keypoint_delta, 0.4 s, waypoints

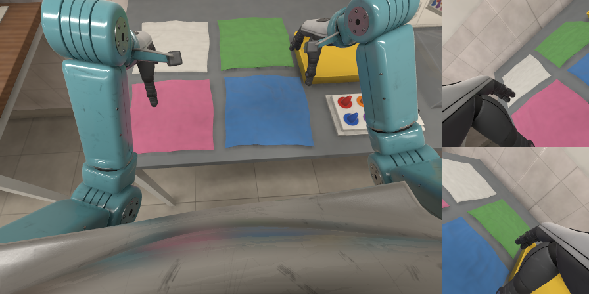R 202 398 411, 0 100 0, -15 0 99, 96, tips 15 -12 123, 21 106 124, 4 106 125. L -147 361 324, 0 100 0, 15 0 -99, 96, tips 15 12 123, 21 -106 124, 4 -106 125. Base. Head -9 66. Camera 547, 0 91 41, 100 0 0

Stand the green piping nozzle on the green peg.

R501500500499501501499501501 L501500500500500501500500501 B502379510 E500500
